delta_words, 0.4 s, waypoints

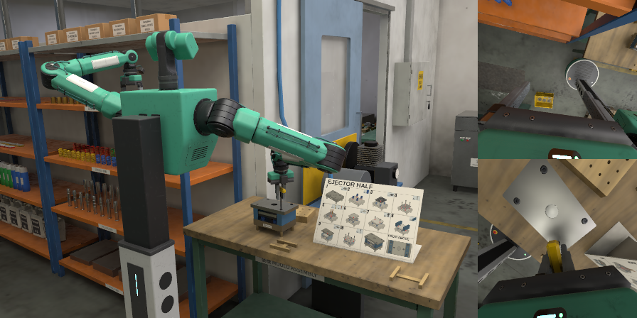R 169 579 1793, -2 100 7, 95 -1 30, 15. L -536 131 2058, 0 100 0, 82 0 -58, 110. Base. Camera 773, -1 22 98, 100 4 0

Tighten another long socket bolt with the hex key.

R right 4 down 1 near 1 cw 51 close 15 L right 0 tipaway 0 B500500500
